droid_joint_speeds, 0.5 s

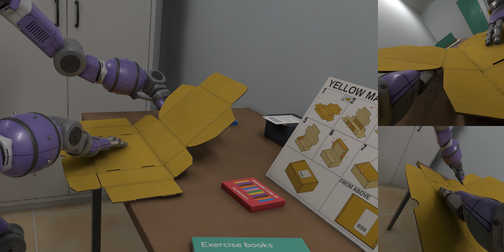R joints 9 32 -39 118 12 -31 1, 309 -20 717, 21 21 -96, 66 69 30, 32, tips 56 104 75, 26 145 95, 4 156 96, -18 147 94. L joints 64 12 -12 41 78 -76 -95, 571 100 747, 8 -37 -93, -18 91 -37, 28, tips 56 -104 74, 26 -141 101, 4 -153 102, -17 -145 98. Torso joints 433. Base. Camera 122 -989 1172, 40 87 -31, 92 -39 8

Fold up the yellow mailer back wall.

[0.00, 0.00, 0.00, 0.00, 0.00, 0.00, 0.00, 0.82, 0.000, 0.000, 0.000, 0.002, 0.004, -0.009, 0.001, -0.005, 0.007, 0.001, -0.004, 0.004, -0.24, 0.19, -0.13, 0.89, -0.12, -0.32, 0.51, 0.71, 0.000, 0.000, 0.000, 0.000, 0.000, 0.000, 0.000, 0.000, 0.000, 0.000, 0.000, 0.000, 0.000, 0.000, 0.000, 0.000]
